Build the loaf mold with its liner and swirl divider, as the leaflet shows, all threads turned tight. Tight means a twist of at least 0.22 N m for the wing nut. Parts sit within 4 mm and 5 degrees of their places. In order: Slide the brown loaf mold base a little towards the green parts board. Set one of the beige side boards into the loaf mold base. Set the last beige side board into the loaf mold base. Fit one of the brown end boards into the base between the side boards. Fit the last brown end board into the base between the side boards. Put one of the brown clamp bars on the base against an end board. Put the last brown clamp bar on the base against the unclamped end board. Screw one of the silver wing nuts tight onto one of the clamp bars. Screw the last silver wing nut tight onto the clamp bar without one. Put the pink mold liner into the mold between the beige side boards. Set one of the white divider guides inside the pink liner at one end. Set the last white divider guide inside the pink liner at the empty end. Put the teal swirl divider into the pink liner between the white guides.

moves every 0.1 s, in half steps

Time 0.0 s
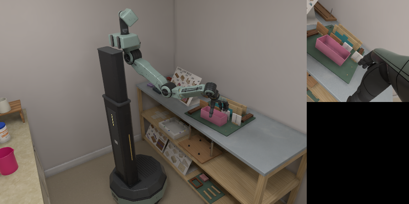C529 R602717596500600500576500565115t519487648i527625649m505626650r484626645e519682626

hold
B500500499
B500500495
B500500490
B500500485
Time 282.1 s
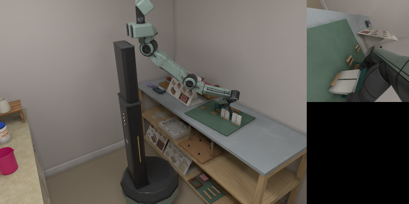C529 R639751660538588530439499579049t520510649i520603650m508552588r486549578e561676645

Rt500516500i501485500m500500496r500500496
Rt501517499i501483499m500500496r500500497
R500498500m500500496r500500497
R500486500m500500496r500500497
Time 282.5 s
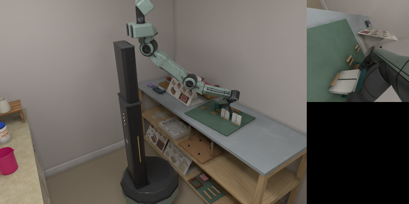C529 R639750660538588530439499579048t520511649i519602650m508552583r486549574e561676645

R500474500m500500496r500501497
R500466500m500500496r500501497
R500466502
R500478502m500501497r500501497
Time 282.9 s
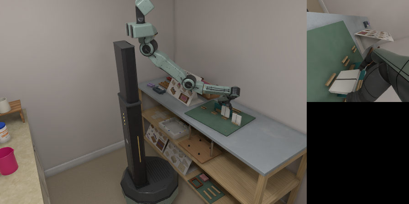C529 R640743660538588529439499580048t520510649i519602650m508552578r486550570e559678646

hold
hold
Rm500501499r500501499
R500496500
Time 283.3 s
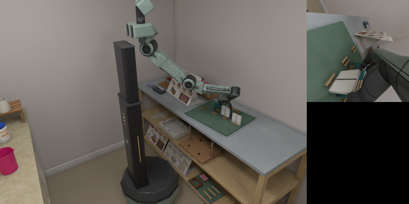C529 R640743660538588530439499579049t520510649i519602650m508554576r486551568e559678646

R498474502500504500500
R498452506500510498500
R497448514498518498500
R494456524498524496500
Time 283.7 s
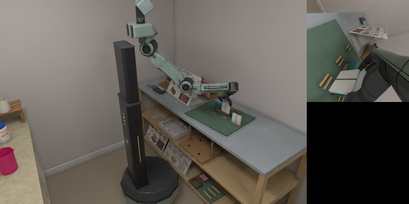C529 R639734662542588525448501585049t520510649i519602650m508554576r486551568e554683648

R492460527498526496500
R492462529498530496500
R491462539498534498500
R486464549500536498500
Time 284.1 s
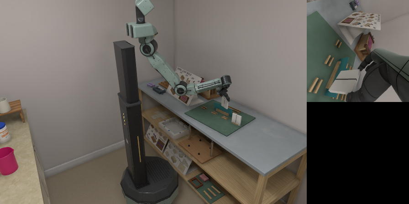C529 R638725669548587512470504595049t520510649i519602650m508554576r486551568e544693653

R483460563500538498500
R477454582500542500500
R476452600502544502500
R477456614504542502500
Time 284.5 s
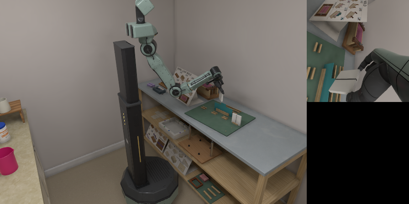C529 R633715688549587496502503600049t520510649i519602650m508554576r486551568e534701664

R482464621504542502500
R490474622504542500500
R496482622502540498500t499517499
R500488622502540498500
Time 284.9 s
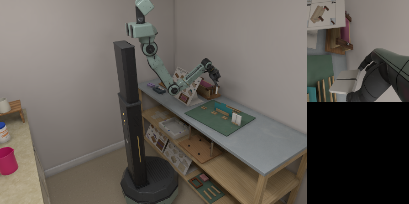C529 R631710715544588482534502594049t519510649i519602650m508554576r486551568e530703677

R504492625502542498500
R503496629502542498500
R503496631500542498500
R503498629500540498500
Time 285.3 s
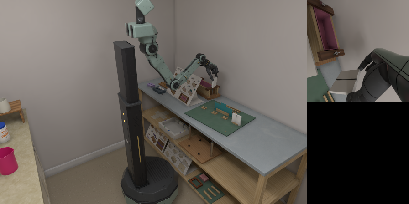C529 R632709742536588469563501578049t519511649i519602650m508554576r486551568e531699694

R504498625502540498500
R503502613502536498500
R503506605500534498500
R504514593500530498500
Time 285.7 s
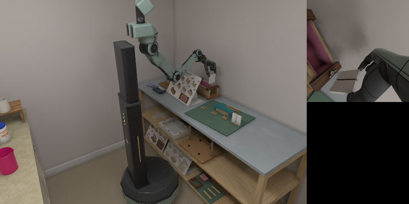C529 R632709767527588460582500557049t519511649i519602650m508554576r486551568e535689713

R504526579500524500500
R503536564500520500500
R503538540500514500500
R503536518500506500500
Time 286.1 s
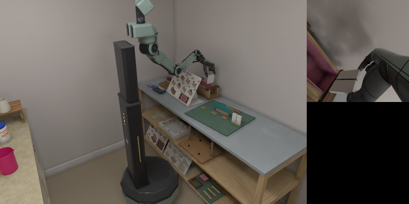C529 R633717779521588457589501545049t519511649i519602650m508554576r486551568e537679724

R502522502
R500508496
Rt502516499
hold
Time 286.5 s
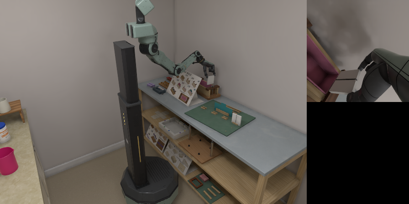C529 R633719779521588457589500545049t519510649i519602650m508554576r486551568e537679725

hold
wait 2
R500500498
hold
hold
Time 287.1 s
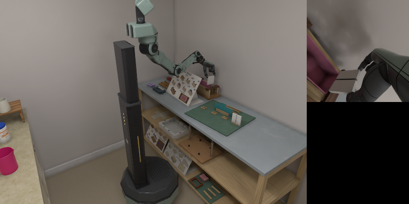C529 R633719779521588457589501545049t520510649i519602650m508554576r486551568e537680724

R500510500500500498500
R500520500
R498526500
R500524502500500498500
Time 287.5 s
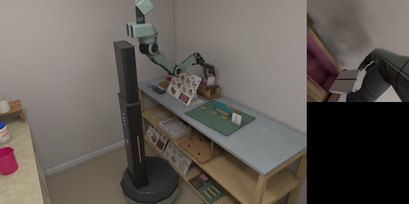C529 R633723779522587457589500545049t520510649i519602650m508554576r486551568e537680724

R500522502
R500516500
R500512500
R500512500t500517499
